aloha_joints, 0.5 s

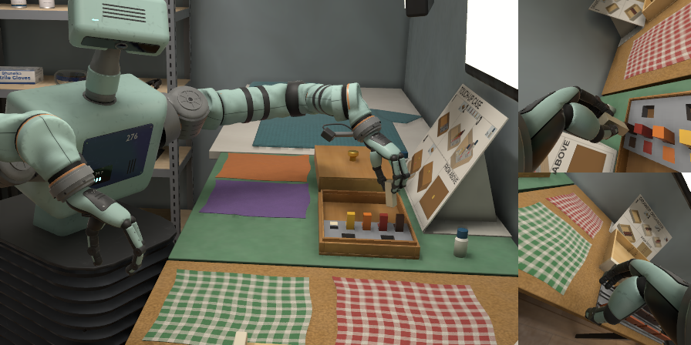R joints 37 114 -8 128 111 -60 49, 485 -300 142, 0 0 -100, 95 30 0, 44, tips 13 11 104, 20 67 105, 5 68 105. L joints 70 85 -38 108 86 -73 55, 627 324 122, 16 6 -98, -97 17 -15, 12, tips 13 -28 105, 20 -53 106, 5 -52 105. Torso joints 106. Base. Camera 1157 -868 553, -56 77 -30, 81 59 1
[1.218, 1.483, -0.656, 1.877, 1.500, -1.281, 0.955, 0.15, 0.013, -0.028, 0.105, 0.020, -0.053, 0.106, 0.005, -0.052, 0.105, 0.647, 1.982, -0.136, 2.232, 1.932, -1.046, 0.852, 0.54, 0.013, 0.011, 0.104, 0.020, 0.067, 0.105, 0.005, 0.068, 0.105, 0.106, 0.000, 0.000, 0.000]

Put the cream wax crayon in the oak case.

[1.029, 1.653, -0.546, 2.091, 1.584, -0.958, 0.587, 0.00, 0.014, -0.038, 0.102, 0.019, -0.048, 0.105, 0.005, -0.048, 0.104, 0.647, 1.981, -0.135, 2.232, 1.931, -1.048, 0.853, 0.55, 0.013, 0.011, 0.104, 0.020, 0.067, 0.105, 0.005, 0.068, 0.105, 0.106, 0.000, 0.000, 0.000]
